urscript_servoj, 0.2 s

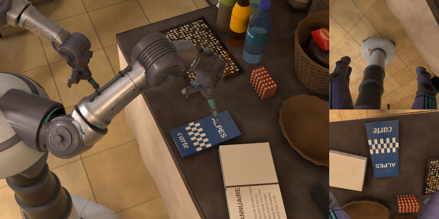R joints 131 31 -14 84 -14 -40 -67, 343 -386 178, 2 -2 -100, 71 71 0, 83, tips 0 -73 78, 8 73 80, -8 73 80. L joints 101 0 68 97 98 67 3, 272 -46 165, 0 0 -100, 0 -100 0, 83, tips 0 50 96, 8 -49 97, -8 -49 97. Torso joints 352. Camera -326 -540 1158, 51 21 -83, 38 -92 0
servoj([2.2943, 0.5371, -0.2455, 1.4723, -0.2396, -0.6933, -1.1730]) # right
rq_move(0) # right
set_thumb([0.000, -0.073, 0.078]) # right
set_index([0.008, 0.073, 0.080]) # right
set_middle([-0.008, 0.073, 0.080]) # right
servoj([1.7547, 0.0029, 1.1918, 1.6943, 1.7191, 1.1778, 0.0573]) # left
rq_move(0) # left
set_thumb([0.000, 0.050, 0.096]) # left
set_index([0.008, -0.049, 0.097]) # left
set_middle([-0.008, -0.049, 0.097]) # left
set_torso([0.352])

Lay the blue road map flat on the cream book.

servoj([2.3074, 0.5344, -0.2512, 1.4750, -0.2380, -0.7020, -1.1751]) # right
set_index([0.008, 0.072, 0.080]) # right
set_middle([-0.008, 0.072, 0.080]) # right
servoj([1.7605, 0.0057, 1.2016, 1.6946, 1.7255, 1.1879, 0.0541]) # left
set_torso([0.329])
